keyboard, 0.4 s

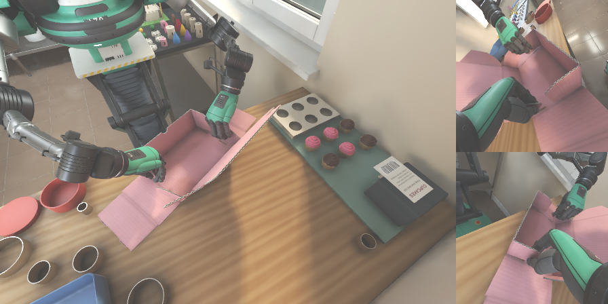R -220 506 293, -1 100 -1, 66 1 75, 0, tips 13 41 123, 21 52 126, 4 55 125, -12 42 119, -28 49 110. L -28 498 440, 9 99 -6, 59 -1 80, 0, tips 15 -39 124, 21 -50 126, 3 -51 123, -12 -51 121, -27 -50 110. Base. Camera 1397, 0 81 59, 100 0 0

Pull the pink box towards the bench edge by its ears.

R> a14 w44 e8 thumb 1 0 1 middle -1 -2 -2 L> d4 w14 e8
